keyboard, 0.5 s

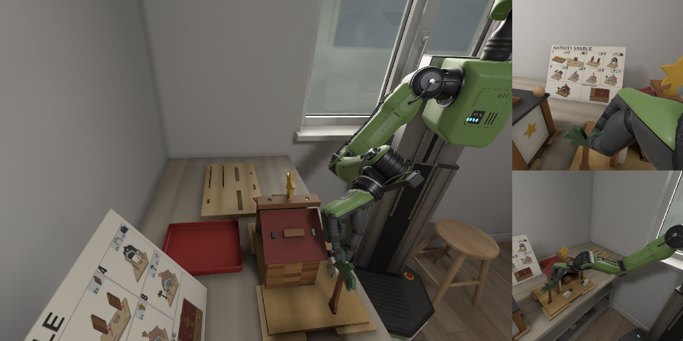R 188 375 321, -4 83 -56, -99 -9 -6, 0, tips 15 35 124, 16 54 126, 7 44 65, -10 42 58. Base. Camera 536, 2 50 87, 100 -4 0

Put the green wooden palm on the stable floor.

> a1 f4
